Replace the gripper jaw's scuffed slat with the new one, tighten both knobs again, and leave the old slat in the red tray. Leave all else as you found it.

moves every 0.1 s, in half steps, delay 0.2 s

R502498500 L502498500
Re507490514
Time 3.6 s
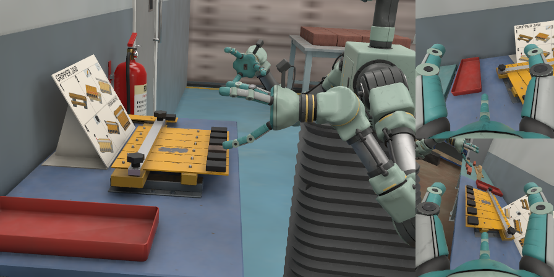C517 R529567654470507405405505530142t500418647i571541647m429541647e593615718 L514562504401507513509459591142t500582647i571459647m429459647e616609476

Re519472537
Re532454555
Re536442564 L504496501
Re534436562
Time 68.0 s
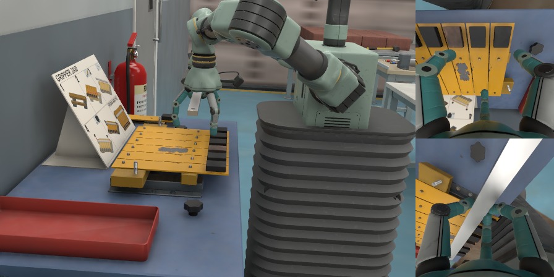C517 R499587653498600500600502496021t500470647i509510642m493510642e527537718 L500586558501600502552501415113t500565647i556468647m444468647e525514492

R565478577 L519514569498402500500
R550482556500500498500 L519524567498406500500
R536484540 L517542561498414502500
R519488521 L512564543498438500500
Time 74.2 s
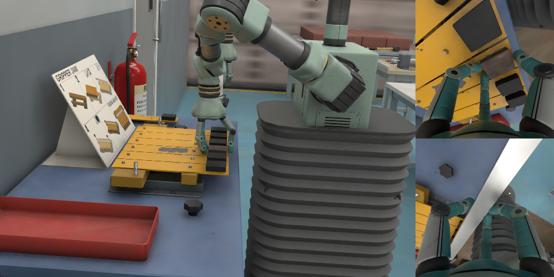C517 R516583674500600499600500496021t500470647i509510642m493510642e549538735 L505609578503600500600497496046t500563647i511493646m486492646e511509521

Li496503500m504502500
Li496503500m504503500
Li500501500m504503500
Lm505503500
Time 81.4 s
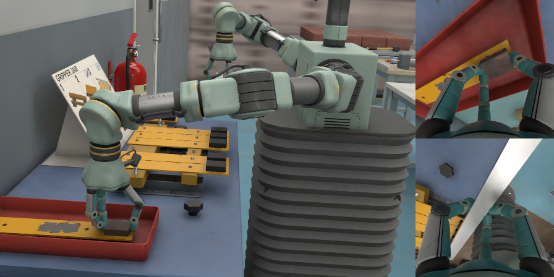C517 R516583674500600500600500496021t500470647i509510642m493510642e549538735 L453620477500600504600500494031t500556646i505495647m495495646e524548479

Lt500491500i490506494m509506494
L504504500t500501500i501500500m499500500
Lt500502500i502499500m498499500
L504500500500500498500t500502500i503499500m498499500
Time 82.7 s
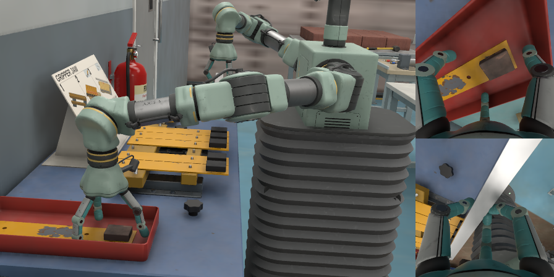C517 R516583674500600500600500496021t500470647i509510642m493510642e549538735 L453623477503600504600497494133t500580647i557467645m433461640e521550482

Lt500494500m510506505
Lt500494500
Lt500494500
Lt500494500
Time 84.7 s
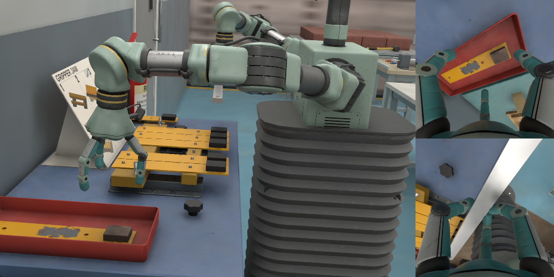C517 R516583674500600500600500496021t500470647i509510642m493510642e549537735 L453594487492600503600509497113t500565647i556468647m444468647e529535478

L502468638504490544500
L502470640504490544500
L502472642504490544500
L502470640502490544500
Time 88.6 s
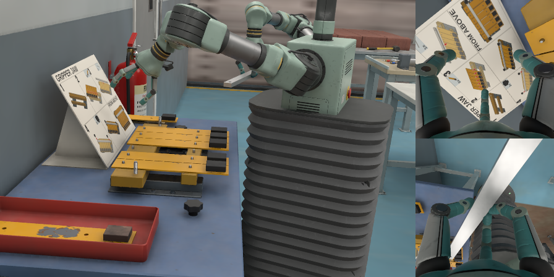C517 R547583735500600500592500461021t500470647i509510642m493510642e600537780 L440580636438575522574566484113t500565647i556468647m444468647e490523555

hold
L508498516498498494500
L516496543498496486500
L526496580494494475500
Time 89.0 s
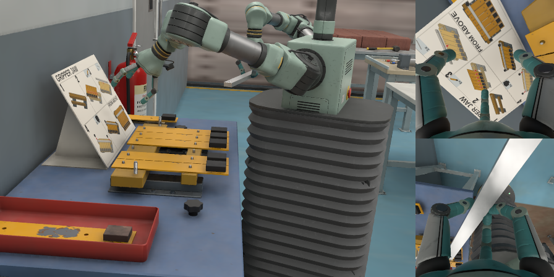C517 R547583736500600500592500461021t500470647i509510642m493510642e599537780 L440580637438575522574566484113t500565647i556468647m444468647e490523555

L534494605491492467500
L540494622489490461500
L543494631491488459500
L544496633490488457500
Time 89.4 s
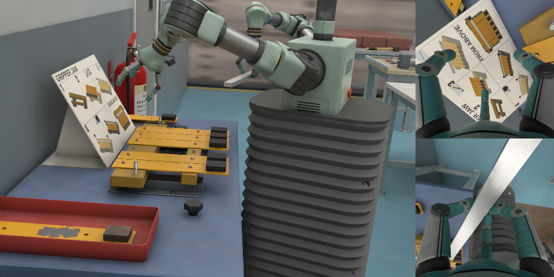C517 R547583735500600500592500461021t500470647i509510642m493510642e599537780 L444580647446582518581557485113t500565647i556468647m444468647e487518568

L544496635490488457500
L544496635489490455500
L544498635490490457500
L544510629491490459500
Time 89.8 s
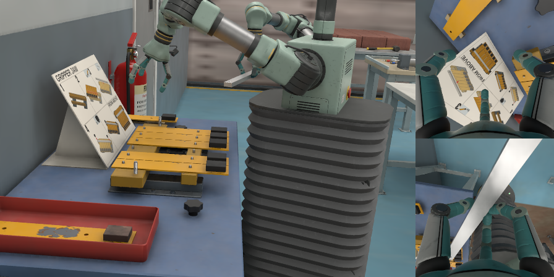C517 R547583736500600500592500461021t500470647i509510642m493510642e599537780 L450580668466594509593535488113t500565647i556468647m444468647e486513595

L541524619492490463500
L532550593494492468500e516594632
L524572566497494478500e504604596
L513590534498496488500e491600551
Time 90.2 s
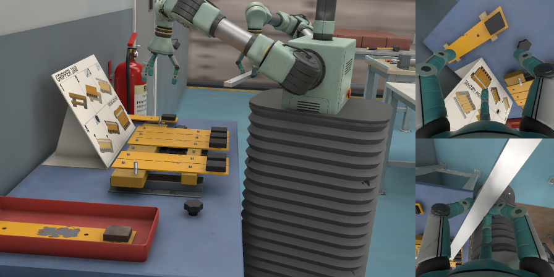C517 R547583736500600500592500461021t500470647i509510642m493510642e599537780 L458582690489599502599511493113t500565647i556468647m444468647e490519622

L506596513
L503596501
L501592497
L501578497
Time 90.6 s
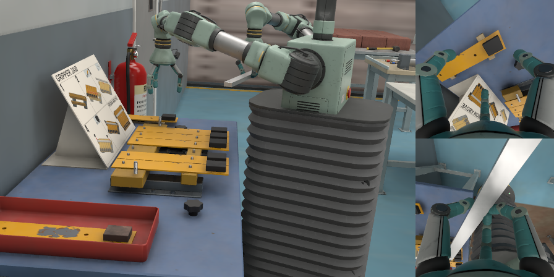C517 R547583736500600500592500461021t500470647i509510642m493510642e599537780 L461595699500600500600500495113t500565647i556468647m444468647e489534634

L501560497
L501536496
L503516495
hold
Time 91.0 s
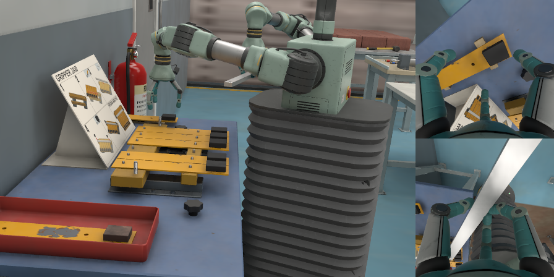C517 R547583736500600500592500461021t500470647i509510642m493510642e599537780 L461609699499600500600501495113t500565647i556468647m444468647e487542634

hold
hold
hold
L503510497
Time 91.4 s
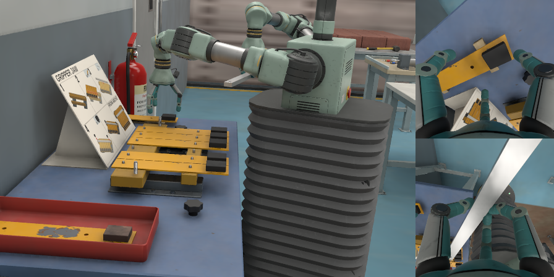C517 R547583736500600500592500461021t500470647i509510642m493510642e599537780 L461612699499600500600501495113t500565647i556468647m444468647e487543634

L506522498
L506530498
L504526499
L501522497
L503518497
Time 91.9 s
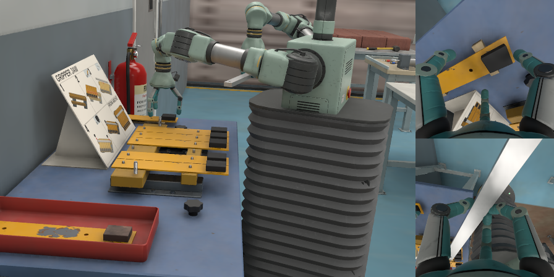C517 R547583736500600500592500461021t500470647i509510642m493510642e599537780 L461616699499600500600501495113t500565647i556468647m444468647e487545634

hold
hold
L501498496
hold
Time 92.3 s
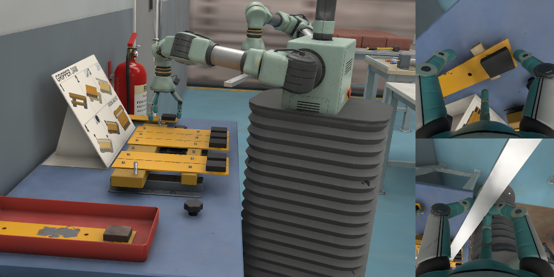C517 R547583736500600500592500461021t500470647i509510642m493510642e599537780 L461619700499600500600501495113t500565647i556468647m444468647e487547634

hold
L501500497
L503502497502500499500t500498500i497502500m504502500
L503502497t500497500i496502500
Lt500497500i496502500m504502500
Lt500497500i496502500m504502500
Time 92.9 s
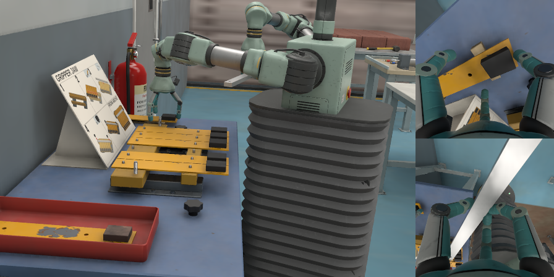C517 R547583736500600500592500461021t500470647i509510642m493510642e599537780 L461619700499600500600501495110t500564647i555469647m446469647e487548634

Lt500497500i496502500m504502500
Lt500497500i496502500m504502500
L501498496501500502500t500502500i496502500m504502500
Li496502500m504502500
Li496502500m504502500
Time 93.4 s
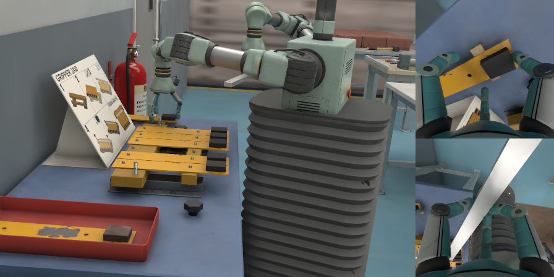C517 R547583736500600500592500461021t500470647i509510642m493510642e599537780 L461620700500600500600500495100t500560647i550471647m451472647e486548634

L503496497i496503500m504502500
Li496503500m504503500
Li496503500m504503500
Li496502500m504503500
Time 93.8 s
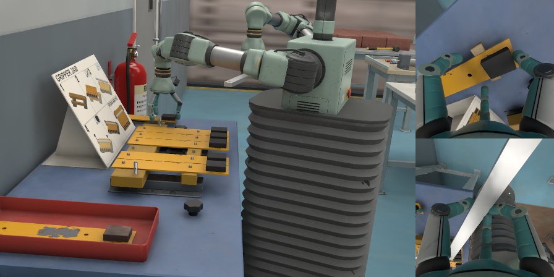C517 R547583736500600500592500461021t500470647i509510642m493510642e599537780 L461620699499600501600501495094t500563647i545474647m456474647e486548633

Li496502500m504502500
L501496497501500502500i496502500m505502500
Li496502500m505502500
Li496502500m504502500
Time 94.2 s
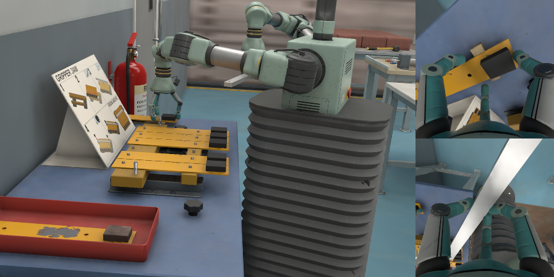C517 R547583736500600500592500461021t500470647i509510642m493510642e599537780 L461620700499600501600501495088t500563647i541477647m460477647e486548633

Li496502500m504503500
Li496502500m504503500
Li496503500m504503500
L503496495i496503500m505502500
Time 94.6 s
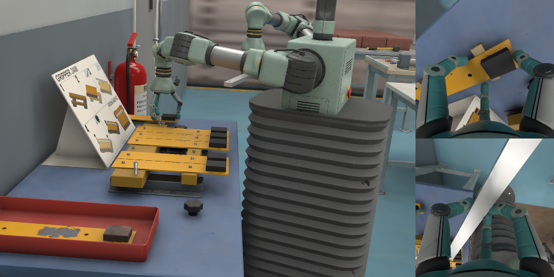C517 R547583736500600500592500461021t500470647i509510642m493510642e599537780 L461620700498600501600502495081t500563647i536479647m465479647e486548633

L503496495501500502500i495503500m505502500
Li495502500m505502500
L501498497500500500500i495502500m504503500
L501498497499500498500i495502500m504503500
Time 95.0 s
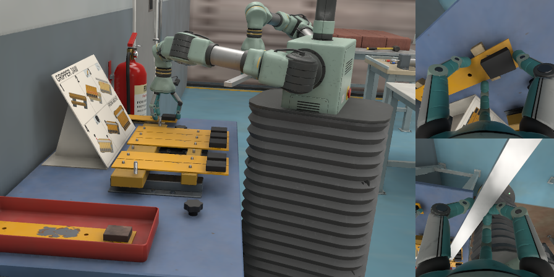C517 R547583736500600500592500461021t500470647i509510642m493510642e599537780 L461619700498600501600502495073t500563647i532482647m470482647e486548633

L501500497499500496500i496503500m504503500
L501500497501500496500i496503500m505503500
L503500497500500494500i496503500m505503500
Li495503500m505503500
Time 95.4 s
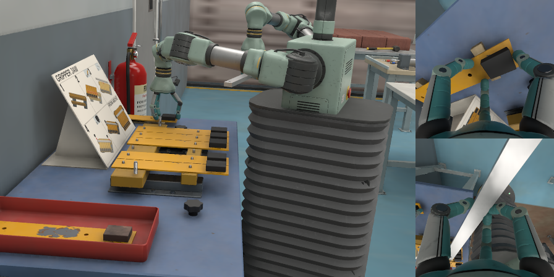C517 R547583736500600500592500461021t500470647i509510642m493510642e599537780 L461620700498600500600502495065t500563647i526485647m475486647e486548633

L503500495500500494500i495503500m505503500
L501500496i495503500m505503500
L501502496501500496500i495503500m505503500
R501494497 L501502497501500496500i495502500m505502500
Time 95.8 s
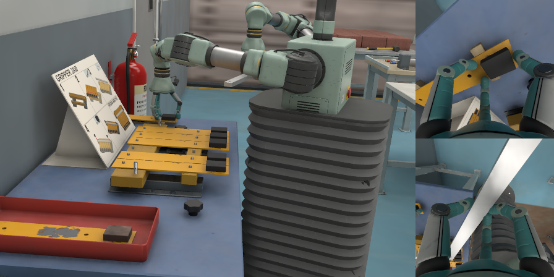C517 R547583735500600500592500461021t500470647i509510642m493510642e599537780 L461620700501600500600499495057t500563647i521488647m480489647e487549634

Li495502500m505502500
Li495502500m504502500
Li496503500m504503500
Li496503500m504503500
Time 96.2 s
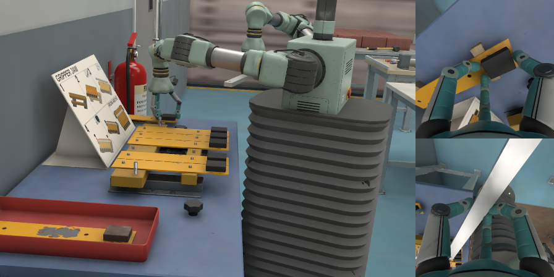C517 R547583736500600500592500461021t500470647i509510642m493510642e599537780 L461620700504600501600496495048t500563647i515491647m486492646e487550635

Li496503500m504502500
Li496503500m504502500
Li496502500m499500500
Li496502500m499500500
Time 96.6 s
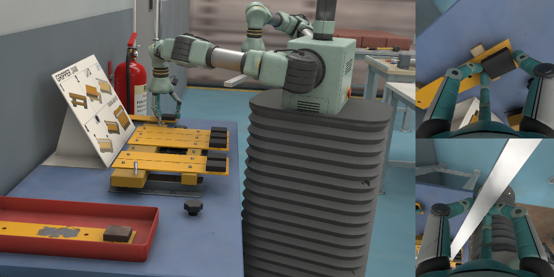C517 R547583736500600500592500461021t500470647i509510642m493510642e599537780 L461620700504600501600496495041t500563647i510494646m491495646e487550635

Li498501500
Lt500487500i492505495m509505495
Lt500476498i482511486m521512486
Lt500466495i472517474m530517475
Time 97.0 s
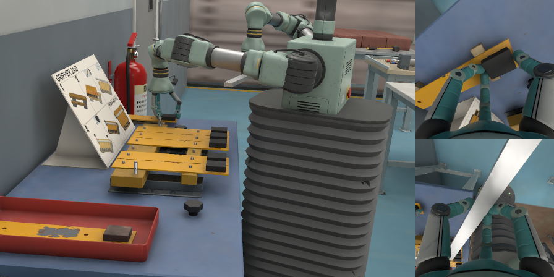C517 R547583736500600500592500461021t500470647i509510642m493510642e599537780 L461620700504600501600496495038t500563647i507496647m490495646e487550635

Lt500464494i471518472m531518472
hold
L501496496499500503500t500466494
L501494496501500508500m529518473
L503486495500500513500
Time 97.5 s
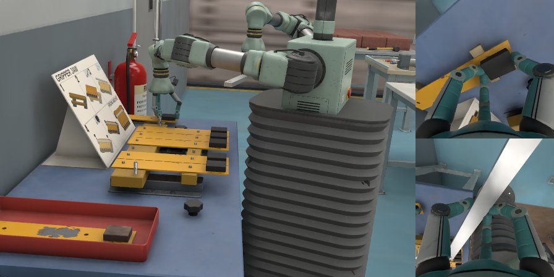C517 R547583736500600500592500461021t500470647i509510642m493510642e599537780 L462620700504600501600496495031t500557646i505495645m494495645e487550635

L503478495502500512500
L503464495
L504450499
L504432499501500504500
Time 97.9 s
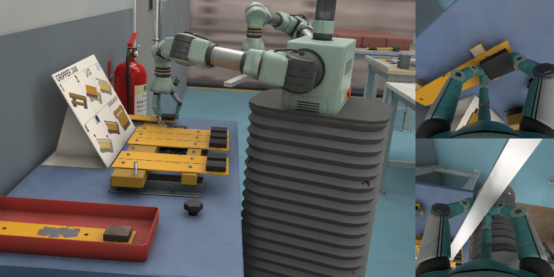C517 R547583736500600500592500461021t500470647i509510642m493510642e599537780 L461619699499600500600501495031t500556646i504494645m494494645e486548633

L503410497
L503394497
L503384497e518438509
L503396497e519446513
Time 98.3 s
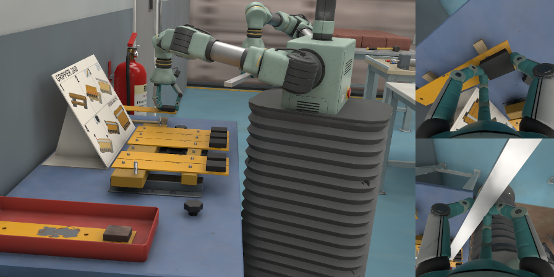C517 R547583736500600500592500461021t500470647i509510642m493510642e599537780 L461609700498600501600502495031t500556646i504494645m494494645e486543633

L503414497e518458515
L503442497e513474515
L501466497e510488511
Le506498511
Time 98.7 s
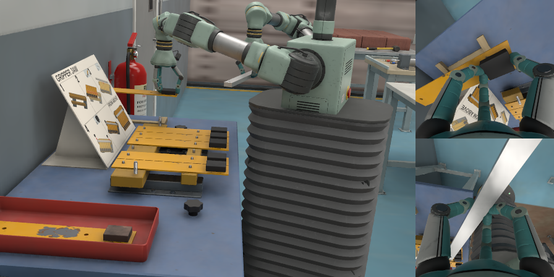C517 R547583736500600500592500461021t500470647i509510642m493510642e599537780 L462594700498600501600502495031t500556646i504494645m494494645e489533633

hold
hold
L503492495499500504500
hold
hold
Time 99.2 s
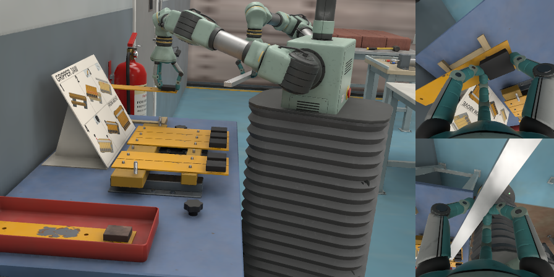C517 R547583736500600500592500461021t500470647i509510642m493510642e599537780 L461591700498600501600502495031t500556646i504494645m494494645e490531633

L513494483501502504500
L524494469501506502500
L538492450501508502500
L549490438501512502500
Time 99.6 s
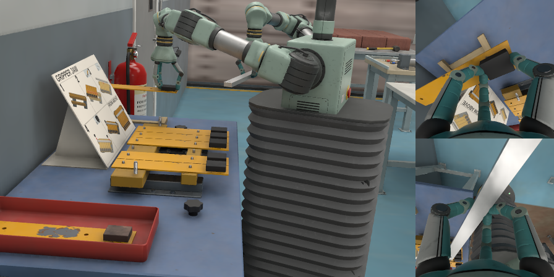C517 R547583736500600500592500461021t500470647i509510642m493510642e599537780 L462591699497600500600503495031t500556646i505494645m494494645e489531633

L561490423501514502500
L570492412501516502500
L578492403501518502500
L580492398500518500500
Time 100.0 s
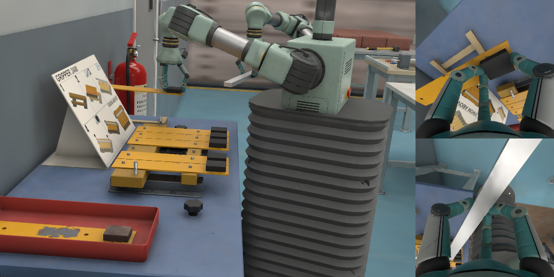C517 R547583736500600500592500461021t500470647i509510642m493510642e599537780 L468591691497600501599503489031t500556646i505494645m494494645e486526621

L577492401500518500500
L573492407498518501500
L562492421498514501500
L553492432499512503500
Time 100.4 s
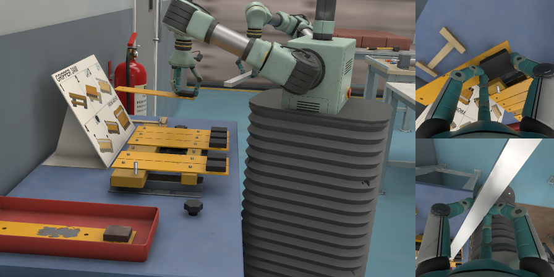C517 R547583736500600500592500461021t500470647i509510642m493510642e599537780 L481591675497600501598503479031t500556646i504494645m494494645e483522604

L540492449501508502500
L530494463501508502500
L518494477
hold
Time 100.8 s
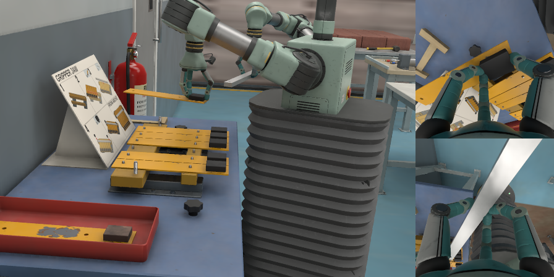C517 R547583736500600500592500461021t500470647i509510642m493510642e600537780 L490591664497600501596503472031t500556646i504494645m494494645e484519594

hold
hold
B500501501
B498507509
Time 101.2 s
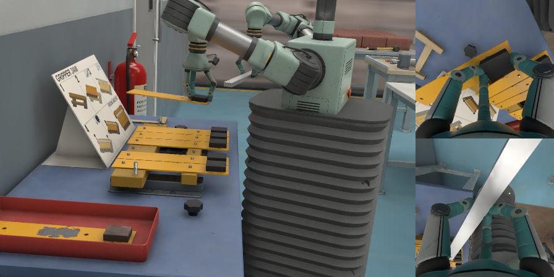C517 R547583736500600500592500461021t500470647i509510642m493510642e600537780 L492591661497600501595503470031t500556646i504494645m494494645e484519592

B495517525
B491530543
B487541558
B485548567
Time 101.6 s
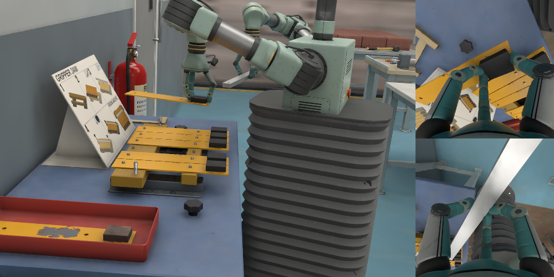C517 R543584731500600499594500465021t500470647i509510642m493510642e595537777 L491591654497600500596503474031t500556646i505494646m495494645e485519586

B484551571
B485549569
L505492509500500502500 B486543561
B489533547
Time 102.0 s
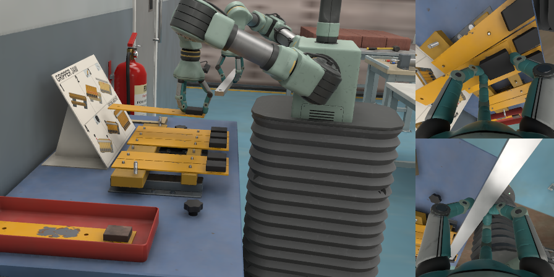C517 R525583696500600500599500483021t500470647i509510642m493510642e568537756 L488591611497600501600503492031t500556646i504494646m494494645e494519547

L504492508 B493521530
hold
hold
hold
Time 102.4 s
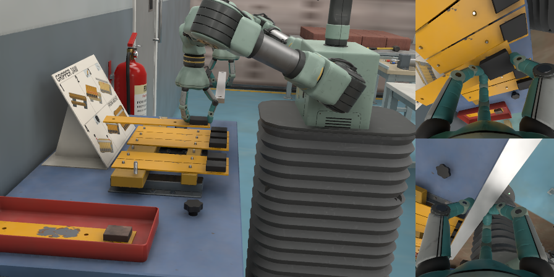C517 R518583674500600500600500495021t500470647i509510642m493510642e552537736 L492591586497600501600503504031t500556646i504494645m494494645e506519520

hold
hold
hold
hold
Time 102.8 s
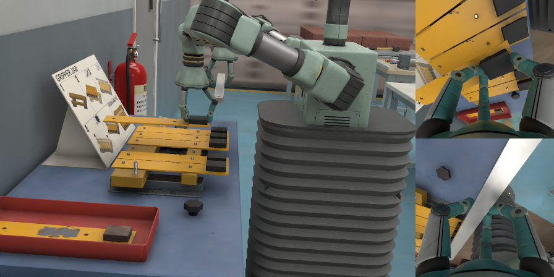C517 R517584677500600499600500494021t500470647i509510642m493510642e552537736 L491591588498600500600502504031t500556646i504494646m494494645e507519519

L502494500
hold
hold
hold
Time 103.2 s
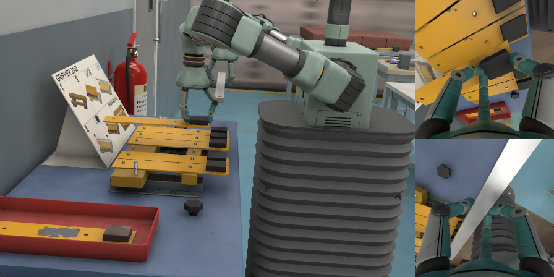C517 R518583676500600500600500495021t500470647i509510642m493510642e552537736 L491591587497600500600503504031t500556646i504494646m494494645e507519519

hold
L518494487500502502500
L535494475500504502500
L557494462500508502500
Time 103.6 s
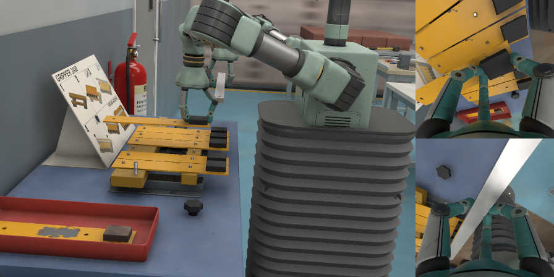C517 R518583676500600500600500494021t500470647i509510642m493510642e552537736 L491591588498600500600502504031t500556646i504494646m494494645e507519519

L570498450500510504500
L570518450498510504500
L559542456498510502500
L539558473
